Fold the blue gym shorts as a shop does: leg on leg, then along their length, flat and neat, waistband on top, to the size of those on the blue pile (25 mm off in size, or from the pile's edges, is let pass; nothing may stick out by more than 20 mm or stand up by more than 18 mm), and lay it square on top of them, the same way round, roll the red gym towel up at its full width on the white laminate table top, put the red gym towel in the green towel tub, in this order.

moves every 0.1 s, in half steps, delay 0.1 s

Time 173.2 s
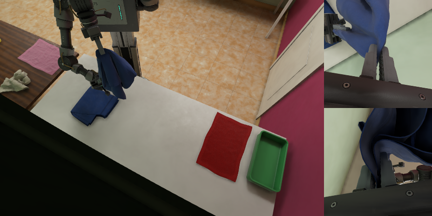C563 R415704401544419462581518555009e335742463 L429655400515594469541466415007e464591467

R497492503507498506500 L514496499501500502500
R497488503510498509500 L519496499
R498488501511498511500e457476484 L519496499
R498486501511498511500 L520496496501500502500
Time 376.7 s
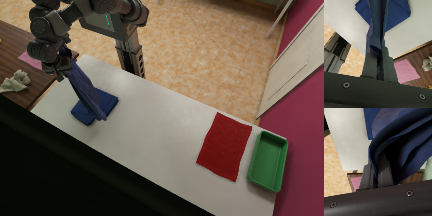C563 R374677420499600505471505405003e340598473 L382679387495597523403500477006e437602423

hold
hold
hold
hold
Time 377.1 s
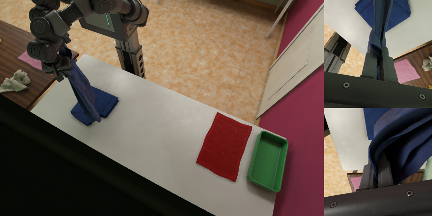C563 R374677420499600505471505405003e340598473 L382679387495597523403500477006e437602423

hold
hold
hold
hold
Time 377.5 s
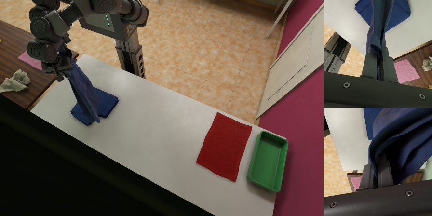C563 R374677420499600505471505405003e340598473 L382679387495597523403500477006e437602423

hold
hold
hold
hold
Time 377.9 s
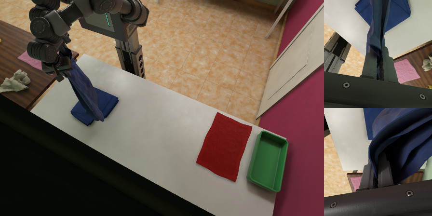C563 R374677420499600505471505405003e340598473 L382679387495597523403500477006e437602423

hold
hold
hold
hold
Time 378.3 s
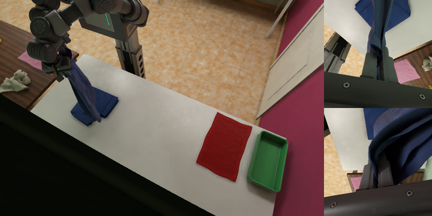C563 R374677420499600505471505405003e340598473 L382679387495597523403500477006e437602423

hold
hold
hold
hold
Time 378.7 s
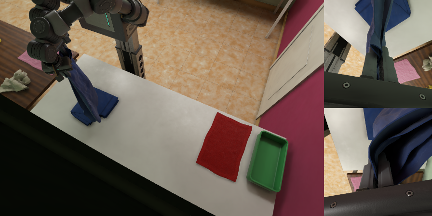C563 R374677420499600505471505405003e340598473 L382679387495597523403500477006e437602423

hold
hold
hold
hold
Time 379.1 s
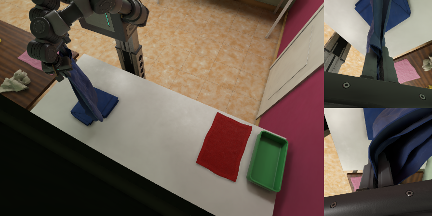C563 R374677420499600505471505405003e340598473 L382679387495597523403500477006e437602423

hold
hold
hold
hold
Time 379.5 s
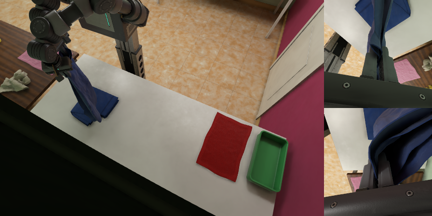C563 R374677420499600505471505405003e340598473 L382679387495597523403500477006e437602423

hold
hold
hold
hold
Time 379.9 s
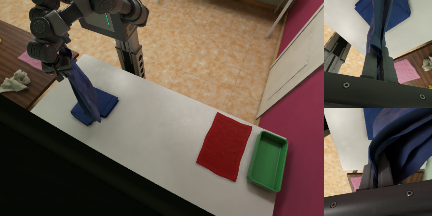C563 R374677420499600505471505405003e340598473 L382679387495597523403500477006e437602423

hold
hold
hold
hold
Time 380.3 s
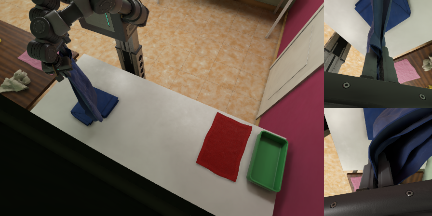C563 R374677420499600505471505405003e340598473 L382679387495597523403500477006e437602423

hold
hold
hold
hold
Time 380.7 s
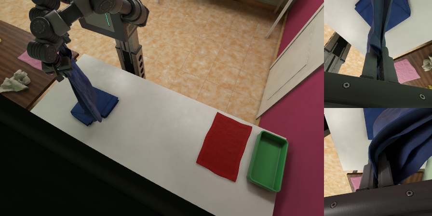C563 R374677420499600505471505405003e340598473 L382679387495597523403500477006e437602423

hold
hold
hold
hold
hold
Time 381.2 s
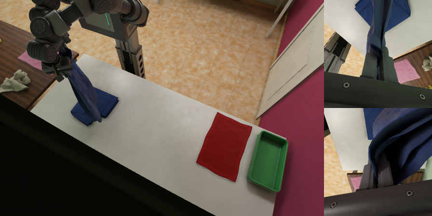C563 R374677420499600505471505405003e340598473 L382679387495597523403500477006e437602423

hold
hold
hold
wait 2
R501500501500504500500 L500500500500502500500
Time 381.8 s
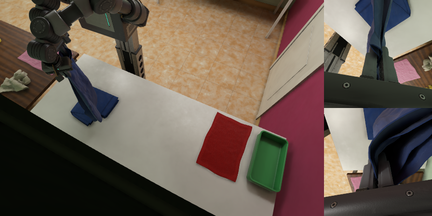C563 R374677420499600505471505405003e340598473 L382679387495597523403500477006e437602423

R506500500500506497500 L500500497499506501500
R508500500500508497500 L499502496500510503500
R510500501500512497500 L497502494499512504500
R513502501500514497500 L497504494499514504500e497510492
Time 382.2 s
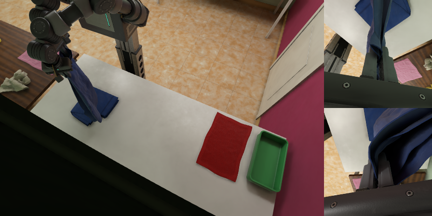C563 R375678420501600505467505406003e339599472 L381680386495597523402499482006e437602422

R514502500500516494500 L497504494499514504500
R514502500500516494500 L497504494499516504500
R514502500500518494500 L496504493499518504500
R517504500501520496500 L494504494499518504500e493512493
